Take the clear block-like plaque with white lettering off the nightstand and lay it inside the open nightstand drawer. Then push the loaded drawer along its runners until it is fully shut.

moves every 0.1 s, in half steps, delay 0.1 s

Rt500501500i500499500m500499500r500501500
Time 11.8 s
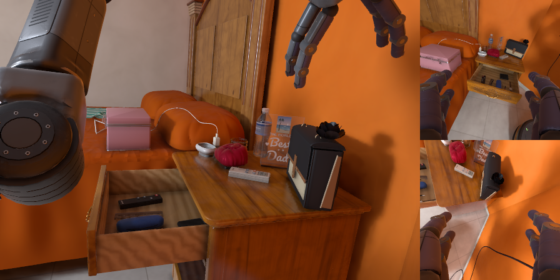C514 R562489381532581549593463501151t522413676i522587676m478587676r478413676e445458386 L343510446582538542550488414151t522588676i522412676m478412676r478588676e287566349

R499500504t500509500i500491500m500491500r500509500
R499504513500496498500t500512500i500488500m500488500r500512500
R501508527497492495500t500511500i500489500m500489500r500511500
R500510541496490493500t500507499i500490499m500490499r500510499
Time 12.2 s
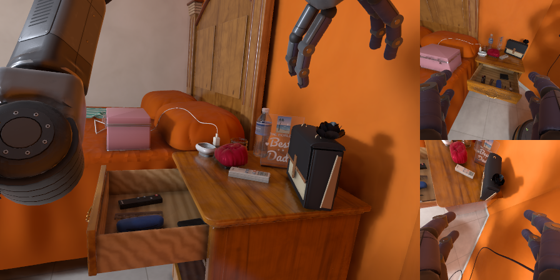C514 R562490384532581549592461504132t522424676i522575676m478575676r478425676e444459387 L343510446582538542550488414151t522588676i522412676m478412676r478588676e287566349

R500514558495486489500t500505500i500489500m500489500r500511500
R500518574495482487500t500505500i500489500m500489500r500511500
R500522589492480485500t500507500i500488500m500488500r500512500e476522521
R499524599491476482500t500508500i500489500m500489500r500511500e474524521
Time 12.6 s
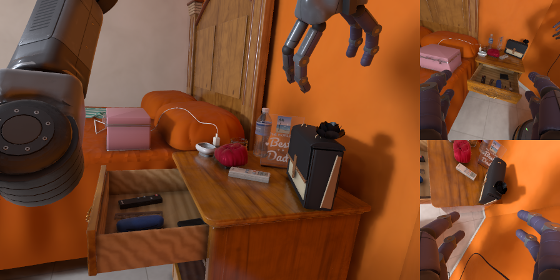C514 R562494400533581549587454518111t522432676i522562676m478562676r478438676e440464392 L343510446582538542550488414151t522588676i522412676m478412676r478588676e287566349

R499524601491474482500t500508500i500489500m500489500r500511500e479528524
R500524603491476482500t500508500i500488500m500488500r500512500e484528525
R500524603491476482500t500509500i500488500m500488500r500512500e485528522
R500526603491476482500t500509500i500488500m500488500r500512500e487528522
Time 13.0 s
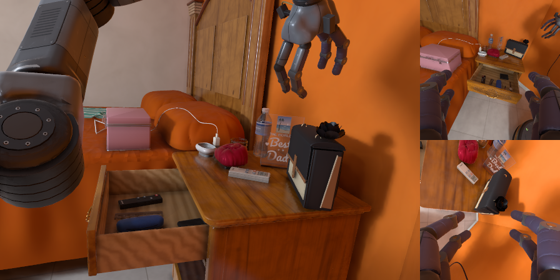C514 R563500422535580549575445537086t522443676i522548676m478548676r478452676e436470397 L344510446582538542550488414151t522588676i522412676m478412676r478588676e287566349

R500526603491474482500t500509500i500495500m500495500r500505500
R499524601491474480500t500510500i500495500m500495500r500505500
R499524601491476480500t500512500i500496500m500496500r500504500
R500526603491476482500t500502499i500495499m500495499r500505499e501528520
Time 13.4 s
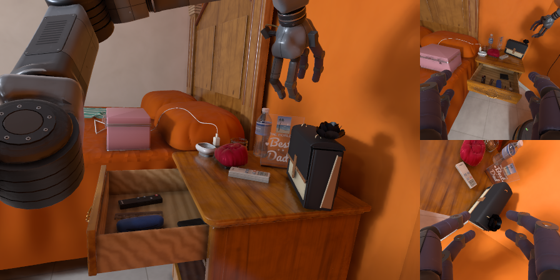C514 R563505445537579550557439554066t522455676i522540676m478540676r478460676e435477403 L343510446582538542550488414151t522588676i522412676m478412676r478588676e287566349

R500526603491476482500t500509499i500483497m500483497r500517497e507526519
R501526601491476480500t500502500i500498500m500498500r500502500e509530520
R502526603491476480500t500511499i500490498m500490498r500510498e512532522
R500524603491476480500t500501500i500508501m500508501r500492501e516532523
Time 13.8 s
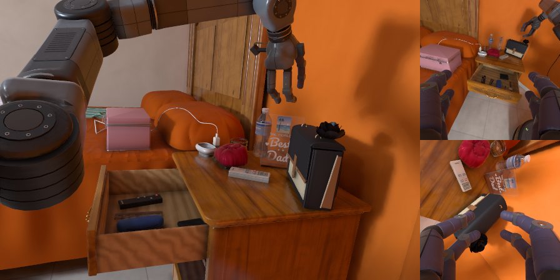C514 R563511468539577550537437568051t522462675i522532675m478532675r478468675e438483407 L343510446582538542550488414151t522588676i522412676m478412676r478588676e287566349

R500524603489476480500i500507501m500507501r500493501e520532522
R499526601489476480500t500497501
R501526601491476480500
R501528601491476482500
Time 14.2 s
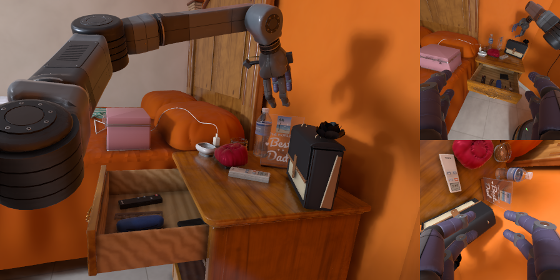C514 R563517490541576550515440579057t522462676i522538676m478538676r478462676e443491412 L343510446582538542550488414151t522588676i522412676m478412676r478588676e287566349

R501530601491478482500e541534516
R501532601491480482500e547536515
R502530597492482485500e554536511
R502528588495486489500
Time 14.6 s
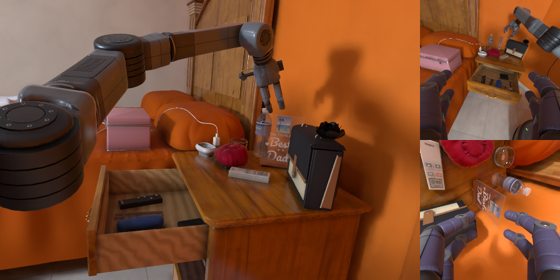C514 R563524513542575550495446584058t522462676i522538676m478538676r478462676e455499415 L343510446582538542550488414151t522588676i522412676m478412676r478588676e287566349

R502524574498490490500
R501518560499494494500
R500512541
R502506524501498498500
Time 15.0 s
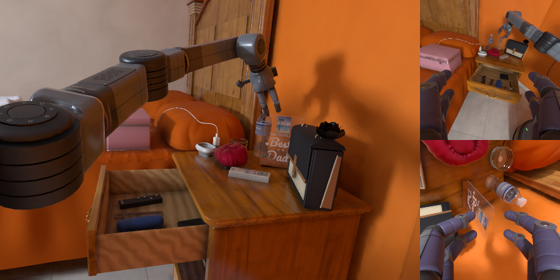C514 R563529526543575551489449585058t522462676i522538676m478538676r478462676e467505416 L343510446582538542550488414151t522588676i522412676m478412676r478588676e287566349

R503502512
R501498504502500500500
hold
hold
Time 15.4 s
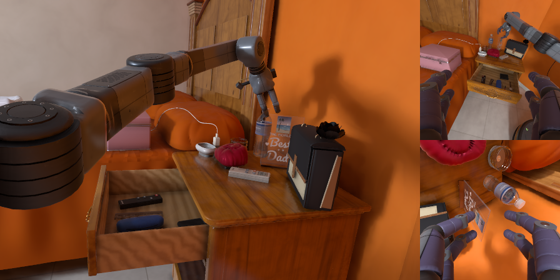C514 R563529528543574551488448585058t522462676i522538676m478538676r478462676e469506415 L343510446582538542550488414151t522588676i522412676m478412676r478588676e287566349

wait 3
R500498500
hold
R502498500
hold
hold
R500504502t500505500i500495500m500495500r500505500
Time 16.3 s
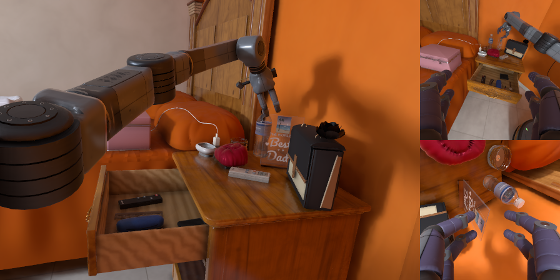C514 R563528528543574551488448585058t522462676i522538676m478538676r478462676e469506415 L343510446582538542550488414151t522588676i522412676m478412676r478588676e287566349

R503508505500500498500
R510518508499500494500t500505500i500495500m500495500r500505500
R515526511498500492500t500505500i500495500m500495500r500505500
R518532512500500494500t500505500i500495500m500495500r500505500
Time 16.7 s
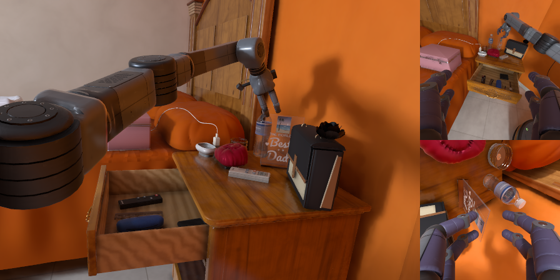C514 R565531529545573551487449585047t522467676i522534676m478534676r478467676e471509415 L343510446582538542550488414151t522588676i522412676m478412676r478588676e287566349

R517534510500500494500t500505500i500495500m500495500r500505500
R518534506t500505500i500495500m500495500r500505500
R519534501t500505500i500495500m500495500r500505500
R519532495500502500500t500505500i500495500m500495500r500505500
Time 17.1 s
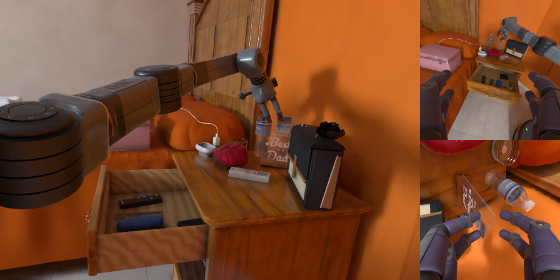C514 R569539531548572551485450585034t522474676i522527676m478527676r478473676e474513415 L343510446582538542550488414151t522588676i522412676m478412676r478588676e287566349

R514528488498504500500t500505500i500495500m500495500r500505500
R505518478496510501500t500505500i500495500m500495500r500505500
R498510469494514501500t500505500i500495500m500495500r500505500
R494504462493516504500t500505500i500495500m500501500r500505500
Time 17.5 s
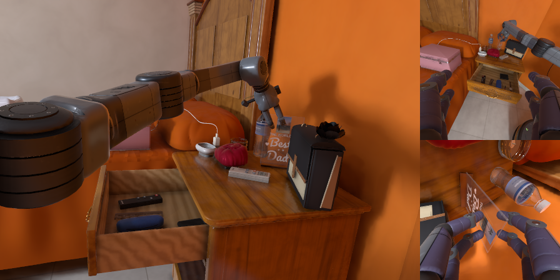C514 R571544528550573547490452587022t522480676i522522676m478522676r478478676e471516417 L344510446582538542550488414151t522588676i522412676m478412676r478588676e287566349

R494500460493518504500t500505500i500495500r500505500e473496507
R494500460493518504500t500505500i500495500r500505500
R493500467493516504500t500505500i500495500r500505500
R495500474495512503500t500505500i500495500r500505500
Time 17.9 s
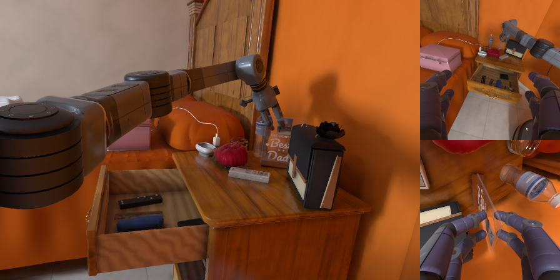C514 R570545519553577537502456590010t522487676i522516676m478523676r478484676e465515418 L343510446582538542549488414151t522588676i522412676m478412676r478588676e287566349

R496500485496508501500t500505500i500495500r500505500
Rt500499500i500495500r500505500
R500500498i500499500r500505500
Rt500501500i500498500m500499500r500502500
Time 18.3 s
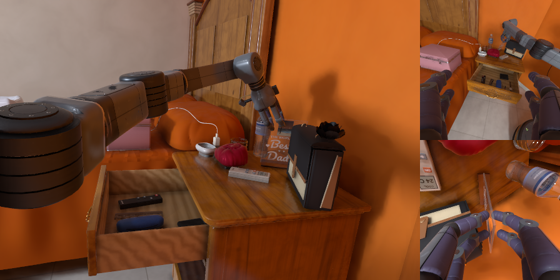C514 R570545516554578532507458590004t522489676i522512677m478524676r478490676e464516418 L343510446582538542549488414151t522588676i522412676m478412676r478588676e287566349

Rt500511496i500487494m500487496r500512494
Rt500519491i500475487m500475490r500523487
Rt500523488i500466481m500469486r500530482
Rm500476488r500525485
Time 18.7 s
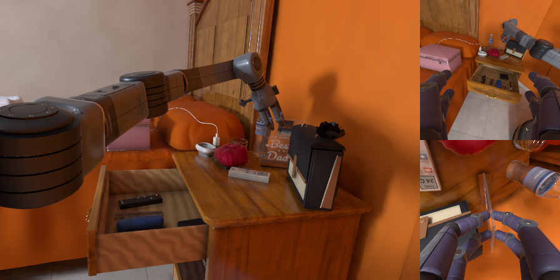C514 R570545516554578532507458590000t522493675i522511676m478514673r478495674e464516418 L343510446582538542550488414151t522588676i522412676m478412676r478588676e287566349

Ri500467481r500524486
Rt500520489
R500500500500500500500
hold
hold
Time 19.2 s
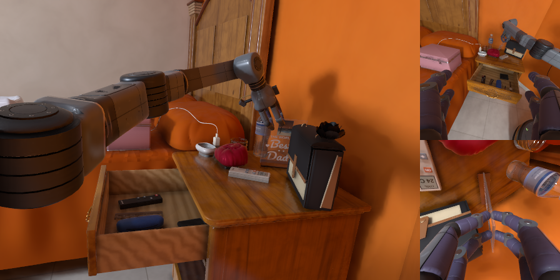C514 R570545516554578532507458590000t522493675i522511676m478514673r478496673e465516418 L343510446582538542550488414151t522588676i522412676m478412676r478588676e287566349

R498494499
R495486497
R493470496
R490456492r500523487
